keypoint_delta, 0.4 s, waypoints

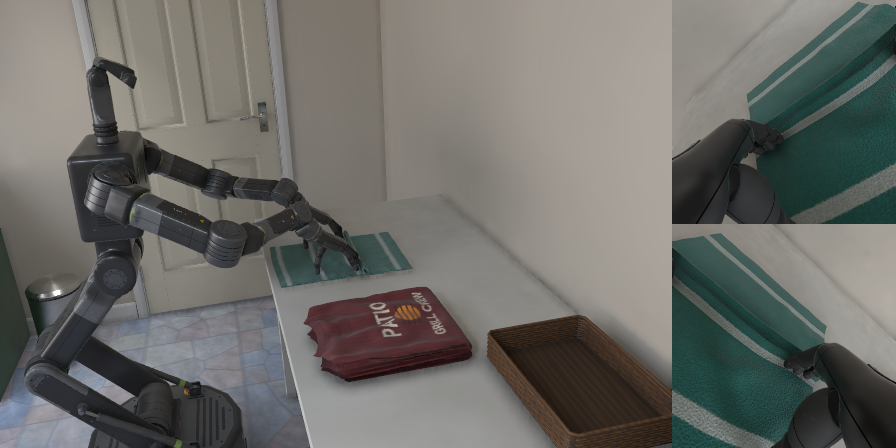R -57 851 1731, 3 100 0, 98 -3 21, 96, tips 16 -9 123, 21 104 125, 4 106 126, -12 107 121, -28 105 102. L -100 852 1928, 2 100 0, -98 2 -21, 96, tips 15 10 122, 21 -106 124, 5 -107 125, -12 -107 122, -28 -104 102. Base. Camera 1667, -2 38 93, 100 7 0

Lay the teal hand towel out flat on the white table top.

R503500501500501500500500500t499501500i500502500m501501499r500499500l500500500 L503501500500501501500500501t501498500m500499500r500500500l500500500 B500500500
